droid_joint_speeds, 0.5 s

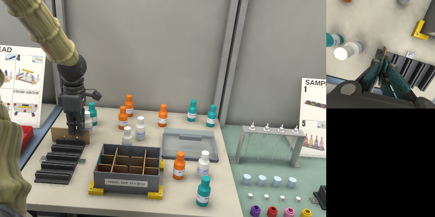R joints 134 -5 -23 104 34 -37 71, 725 -385 65, 1 0 -100, -93 37 -1, 2. Torso joints 593. Camera -192 -316 639, 81 -34 -47, -35 -93 7

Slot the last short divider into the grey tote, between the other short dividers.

[0.19, -0.08, -0.08, -0.01, -0.07, -0.22, 0.05, 1.00, 0.000]
